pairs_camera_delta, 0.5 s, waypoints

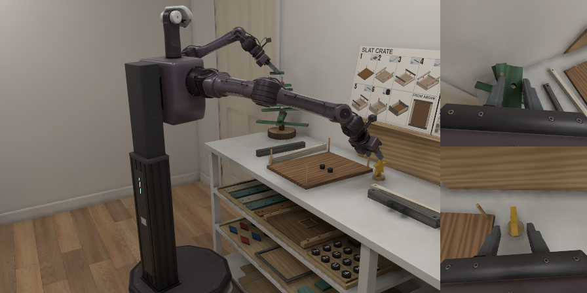R 618 35 1636, 61 53 59, 57 23 -79, 44. L 304 -409 2200, 73 65 20, -1 31 -95, 29. Base. Camera 668, -4 -95 -30

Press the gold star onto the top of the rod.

R: position x=+34 y=+38 z=+34 rotation rx=-0.1 ry=+0.3 rz=+0.2 | L: position x=+32 y=+2 z=+27 rotation rx=+0.1 ry=+0.0 rz=-0.1 grip=-29 | base forward=+0 left=+0 turn_left=+0.0
